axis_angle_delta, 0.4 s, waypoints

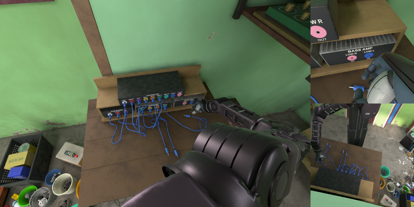R 300 -488 79, 34 51 -79, 45 -83 -34, 10, tips 14 23 90, 14 56 91, 5 37 62, -8 34 56, -18 33 50. Base. Head -41 54. Camera 105 -52 744, 45 -38 -81, -65 -76 0

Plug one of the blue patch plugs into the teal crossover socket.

position: -2.1 -3.3 -4.6; rotation: -0.65 -0.48 0.59 24.8; gripper: 1.1; thumb: 0.0 0.0 0.0; index: 0.0 0.1 0.0; middle: 0.0 0.0 0.1; ring: 0.0 0.0 0.0; little: 0.1 0.0 -0.1
base: 0.0 0.0 0.0
head: 0.1 0.0
